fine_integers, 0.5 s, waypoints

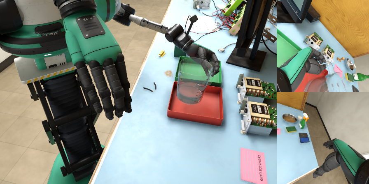R 553 10 1297, 0 0 -100, 100 0 0, 96, tips 15 -12 123, 21 106 124, 4 106 125, -13 107 122, -28 104 102. L 373 509 1065, 90 -31 -30, -20 -92 34, 4, tips 13 -41 124, 21 -58 125, 5 -63 125, -13 -65 121, -28 -59 109. Camera 866 -110 1557, -67 39 -63, 51 86 -1
55297,964,129685,-22195,-22223,20,9600,1493,-1202,12307,2112,10563,12425,394,10631,12533,-1255,10666,12163,-2810,10436,10223,37276,50860,106513,22559,436,15520,420,1331,-4101,12366,2115,-5790,12490,468,-6252,12452,-1288,-6511,12125,-2771,-5903,10918

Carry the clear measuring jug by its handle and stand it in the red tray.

55263,911,129679,-22198,-22220,16,9600,1492,-1200,12307,2112,10562,12425,393,10631,12533,-1256,10666,12164,-2811,10436,10223,36573,52906,106506,22470,619,15554,0,2729,-6997,10867,2002,-4715,12049,405,-5490,12177,-1265,-5785,11919,-2769,-5908,10917
